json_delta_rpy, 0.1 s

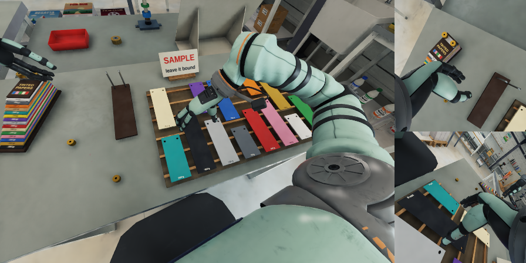R 353 -158 96, -1 -1 -100, 13 99 -1, 81, tips 13 -10 103, 18 89 104, 3 90 105. L 621 160 148, -18 -70 -69, -33 -62 71, 30, tips 13 -18 104, 20 -60 106, 5 -61 105. Base. Head -26 49. Camera 171 -34 426, 42 -29 -86, -42 -90 9

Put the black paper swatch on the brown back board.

{}
